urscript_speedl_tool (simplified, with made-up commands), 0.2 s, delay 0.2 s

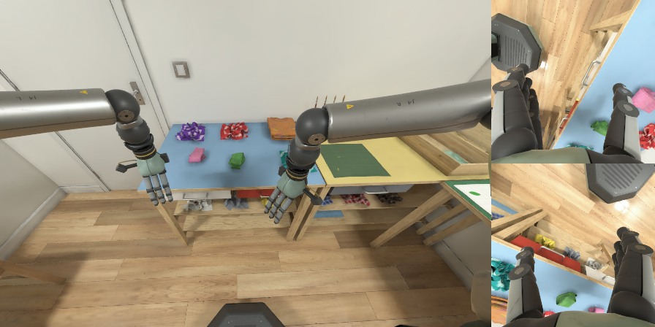R 145 488 317, 0 100 0, -79 0 -61, 126, tips 0 -75 146, 23 74 147, 0 74 147, -23 74 147. L -309 477 391, 0 100 0, -33 0 94, 126, tips 0 76 145, 23 -74 146, 0 -74 147, -23 -73 149. Base. Camera 1412, 0 69 73, 100 0 0

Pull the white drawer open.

right: speedl(in_tool([0.000, 0.000, 0.000, 0.00, 0.00, 0.00]), a=5)
right: rq_move(0)
right: set_thumb([0.000, 0.000, 0.000])
right: set_index([0.000, 0.000, 0.000])
right: set_middle([0.000, 0.000, 0.000])
right: set_ring([0.000, 0.000, 0.000])
left: speedl(in_tool([-0.013, -0.011, 0.047, -0.31, -0.06, 0.08]), a=5)
left: rq_move(37)
left: set_thumb([0.000, -0.036, 0.002])
left: set_index([0.000, 0.034, 0.002])
left: set_middle([0.000, 0.035, 0.001])
left: set_ring([0.000, 0.027, 0.000])
set_base([0.000, 0.000, 0.00])
